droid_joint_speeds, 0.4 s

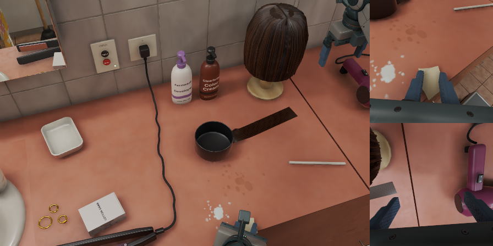R joints 48 0 67 0 -115 0, 725 -240 169, 0 0 -100, 0 -100 0, 110. L joints -27 15 123 45 -53 137, 387 193 17, 58 -51 -63, -66 -75 0, 26. Torso joints 852. Camera 43 469 947, 59 -20 -78, -32 -95 0

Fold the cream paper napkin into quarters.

[0.00, 0.00, 0.00, 0.00, 0.00, 0.00, 0.00, -0.05, 0.00, 0.03, -0.03, 0.01, 0.00, 0.76, 0.000]
